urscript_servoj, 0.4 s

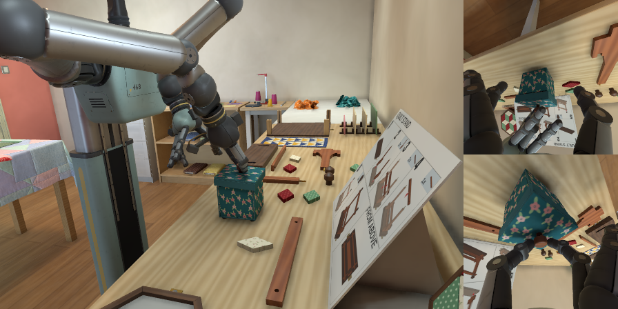R joints 104 53 -110 122 -49 3 21, 491 -114 144, 17 46 -87, -77 61 18, 20, tips 0 -19 145, 23 99 132, 0 18 146, -23 99 133. L joints 119 -12 -108 136 -72 -20 128, 345 -59 139, 47 -16 -87, 34 94 1, 113, tips 0 67 145, 23 -98 133, 0 -64 147, -23 -103 129. Torso joints 710. Camera 813 -830 397, -41 87 -28, 91 41 -6
servoj([1.8207, 0.9258, -1.9192, 2.1347, -0.8574, 0.0569, 0.3615]) # right
rq_move(215) # right
set_thumb([0.000, -0.019, 0.145]) # right
set_index([0.023, 0.099, 0.132]) # right
set_middle([0.000, 0.018, 0.146]) # right
set_ring([-0.023, 0.099, 0.133]) # right
servoj([2.0829, -0.2015, -1.8798, 2.3791, -1.2491, -0.3534, 2.2269]) # left
rq_move(27) # left
set_thumb([0.000, 0.067, 0.145]) # left
set_index([0.023, -0.098, 0.133]) # left
set_middle([0.000, -0.064, 0.147]) # left
set_ring([-0.023, -0.103, 0.129]) # left
set_torso([0.710])

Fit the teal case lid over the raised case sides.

servoj([1.8147, 0.9007, -1.9344, 2.1938, -0.8705, -0.0869, 0.3741]) # right
rq_move(221) # right
set_thumb([0.000, -0.018, 0.144]) # right
set_middle([0.000, 0.016, 0.147]) # right
set_ring([-0.023, 0.101, 0.131]) # right
rq_move(25) # left
set_index([0.023, -0.101, 0.130]) # left
set_middle([0.000, -0.065, 0.147]) # left
set_ring([-0.023, -0.102, 0.129]) # left
